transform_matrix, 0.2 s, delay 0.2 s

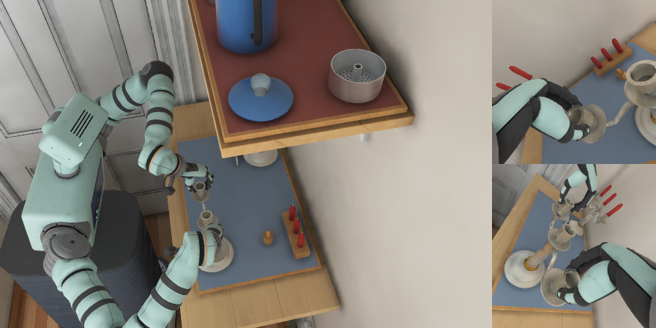R 486 -236 239, 0 1 -100, 33 94 1, 24, tips 13 21 105, 20 58 105, 5 58 106. L 446 -40 239, 0 0 -100, -92 -39 0, 24, tips 12 -21 104, 20 -57 104, 5 -58 105. Base. Camera 566 -798 1273, 1 63 -78, 100 -5 -3
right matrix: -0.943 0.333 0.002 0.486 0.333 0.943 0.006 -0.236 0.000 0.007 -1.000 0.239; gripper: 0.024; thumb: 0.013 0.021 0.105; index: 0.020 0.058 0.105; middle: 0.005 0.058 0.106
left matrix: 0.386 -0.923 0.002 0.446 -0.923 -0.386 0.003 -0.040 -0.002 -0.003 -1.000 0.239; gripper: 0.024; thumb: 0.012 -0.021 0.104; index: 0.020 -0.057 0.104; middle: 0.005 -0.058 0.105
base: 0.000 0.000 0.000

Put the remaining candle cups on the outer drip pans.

right matrix: -0.943 0.333 0.001 0.486 0.333 0.943 0.004 -0.236 0.000 0.004 -1.000 0.238; gripper: 0.010; thumb: 0.014 0.032 0.102; index: 0.019 0.053 0.104; middle: 0.005 0.051 0.103
left matrix: 0.385 -0.923 0.001 0.446 -0.923 -0.385 0.003 -0.040 -0.002 -0.002 -1.000 0.238; gripper: 0.010; thumb: 0.012 -0.030 0.102; index: 0.020 -0.053 0.103; middle: 0.006 -0.053 0.104
